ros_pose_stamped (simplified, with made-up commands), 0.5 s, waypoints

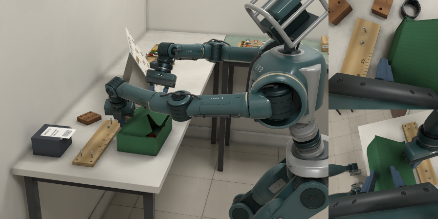R 502 7 965, 10 50 -86, 99 -2 10, 39. L 636 10 862, 3 -40 -92, -100 -9 0, 0. Base. Camera 34 1705 1739, 23 -88 -41, -97 -25 0
right_pose: {position: {x: 0.5024, y: 0.0074, z: 0.9651}, orientation: {x: -0.680, y: -0.684, z: -0.220, w: 0.149}}
right_gripper: {position: 0.0388}
left_pose: {position: {x: 0.6361, y: 0.0105, z: 0.8618}, orientation: {x: 0.722, y: -0.661, z: 0.149, w: 0.138}}
left_gripper: {position: 0.0000}
base: {forward: 0.0000, left: 0.0000, turn_left: 0.000}

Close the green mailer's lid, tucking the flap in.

right_pose: {position: {x: 0.5072, y: 0.0086, z: 0.9401}, orientation: {x: -0.651, y: -0.696, z: -0.297, w: 0.065}}
right_gripper: {position: 0.0383}
left_pose: {position: {x: 0.6348, y: 0.0093, z: 0.8610}, orientation: {x: 0.723, y: -0.660, z: 0.148, w: 0.140}}
left_gripper: {position: 0.0011}
base: {forward: -0.0001, left: 0.0000, turn_left: 0.000}
